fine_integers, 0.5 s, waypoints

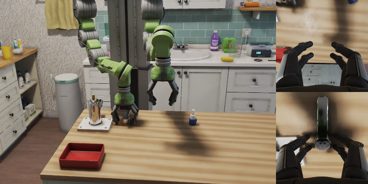R 416 154 15, 1 2 -100, -21 98 1, 64, tips 19 -40 146, 18 40 146, -18 39 147, -18 -39 146. L 547 367 199, 0 0 -100, -20 98 0, 49, tips 18 33 147, 18 -33 147, -18 -33 147, -18 33 147. Base. Camera 1562 591 633, -89 -29 -36, -30 95 -2
41609,15410,1544,-3270,31087,233,6370,1863,-3999,14618,1842,3971,14612,-1842,3934,14687,-1842,-3948,14629,54700,36742,19852,3185,-31213,-37,4917,1842,3259,14653,1842,-3258,14654,-1842,-3257,14654,-1842,3261,14655,0,0,0

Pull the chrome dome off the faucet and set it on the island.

42450,13941,18151,-3269,31085,231,6381,1855,-4034,14592,1842,3992,14612,-1842,3923,14694,-1842,-3911,14626,54702,36758,19847,3185,-31212,-53,4956,1842,3281,14657,1842,-3343,14654,-1842,-3342,14654,-1842,3346,14654,-11,-2,-1
